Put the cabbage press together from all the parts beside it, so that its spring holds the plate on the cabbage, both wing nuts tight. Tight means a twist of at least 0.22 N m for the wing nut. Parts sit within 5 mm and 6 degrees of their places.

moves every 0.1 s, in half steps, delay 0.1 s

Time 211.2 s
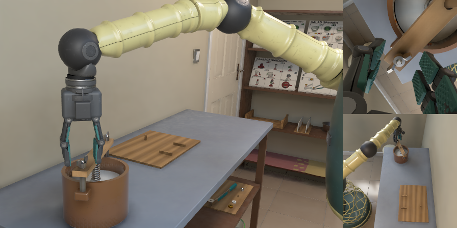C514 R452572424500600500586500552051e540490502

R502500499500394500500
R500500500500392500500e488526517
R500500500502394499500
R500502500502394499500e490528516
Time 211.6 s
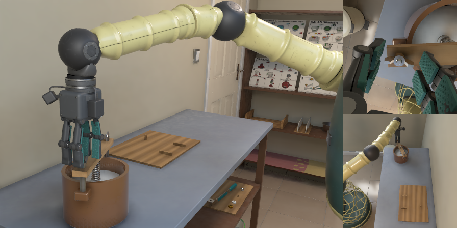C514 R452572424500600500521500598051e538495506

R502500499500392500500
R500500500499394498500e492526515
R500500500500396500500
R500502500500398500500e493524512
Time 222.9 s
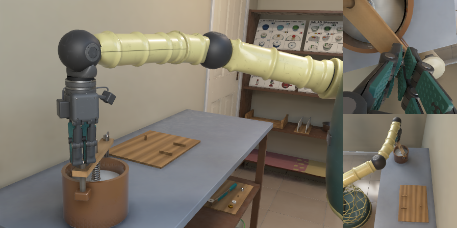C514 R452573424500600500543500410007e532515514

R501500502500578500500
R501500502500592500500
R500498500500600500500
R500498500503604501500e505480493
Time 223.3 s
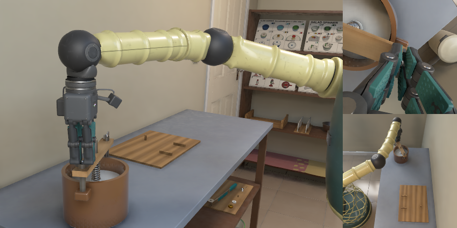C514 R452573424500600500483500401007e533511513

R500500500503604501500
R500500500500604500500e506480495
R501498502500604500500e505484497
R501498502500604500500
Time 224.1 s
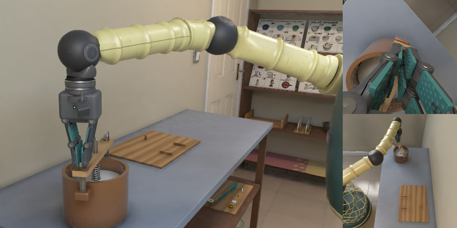C514 R452573424500600500402500519007e535503510

R502498499500604500500e506480490
R500498500501604502500
R500498500500604500500e507480488
R500498500500604500500
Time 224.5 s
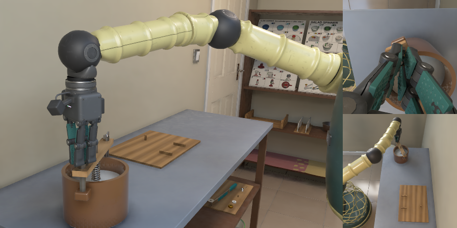C514 R452573424500600501444500583007e537498507

R500500500500604500500e508478485
R500498500500604500500
R500500500500604500500e508478485
R500500500500606500500
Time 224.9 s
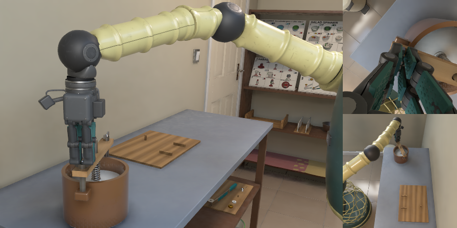C514 R452573424500600500520500598007e539493504

R501500502500608500500e511476481
R500498500501604502500
R500498500500586500500
R501498502500566500500e506486486
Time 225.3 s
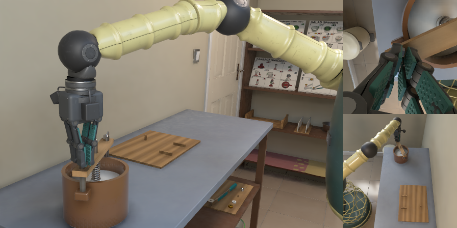C514 R452573424500600500584500555007e542487499

R501498502500548500500
R501498502500536500500
R501498502500526500500
R501500502502518499500
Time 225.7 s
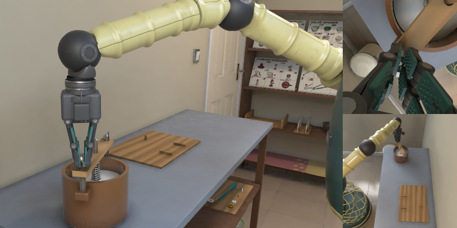C514 R452573424500600500597500524009e542486498

R503500501502512499500
hold
R503500501501504502500
R503500501501506502500
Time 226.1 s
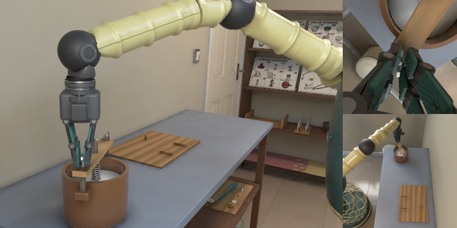C514 R452573424500600500599500517009e543485497

hold
R501500502502504499500
R501500502502504499500
R501500502500504500500
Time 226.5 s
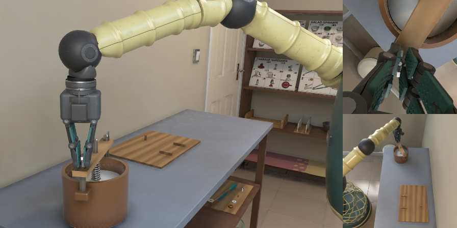C514 R452573424500600500599500514010e543485496

R503500501500504500500
hold
R502500499502504499500
hold
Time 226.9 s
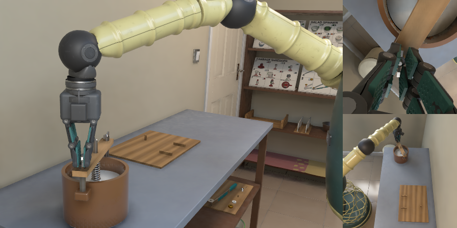C514 R452573424500600500599500513010e543485496

R501500502500504500500
hold
hold
R503500501500502500540
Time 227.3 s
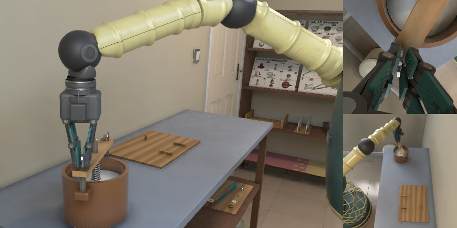C514 R452573424500600500599500512010e543485496

hold
hold
hold
R499500498
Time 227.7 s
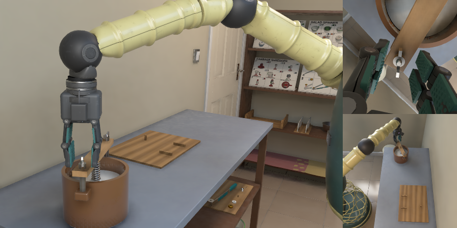C514 R452573424500600500599500511050e543484496

Re496506502
R500490500
R499466503500498500500
R503438501
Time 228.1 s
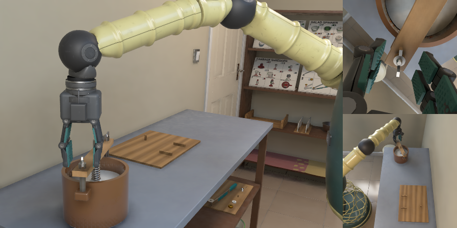C514 R452572424500600500599500511050e544484497

R510414502e516466506
R521406507e524454517
R545418520e534434535
R570436531e543422553
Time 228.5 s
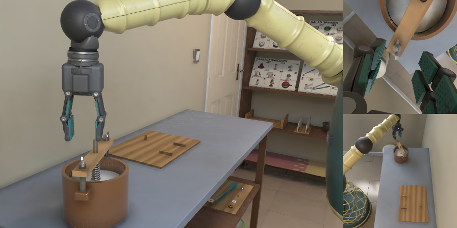C514 R455554426499600500599501512050e549472501

R586460536e548424563
R587480538e547434560
R570492531e536452547
R547496519
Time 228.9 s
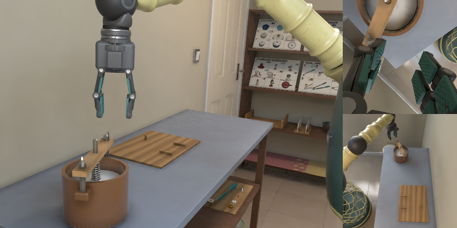C514 R473546433499600500599501512050e560458513

R524500508
R506502504501498497500
R500502500
hold
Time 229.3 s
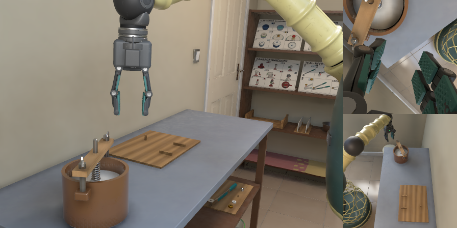C514 R477546435500600500599500513050e561456515

hold
hold
hold
hold
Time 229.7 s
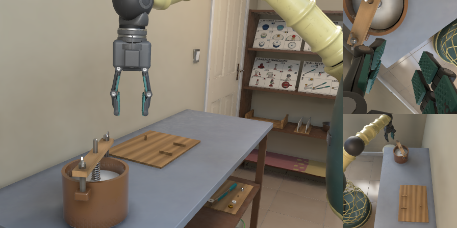C514 R477546435500600500599500513050e561456515

hold
hold
hold
hold
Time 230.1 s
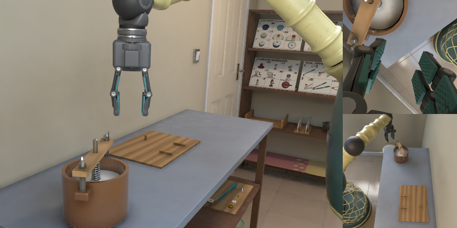C514 R477546435500600500599500513050e561456515

done
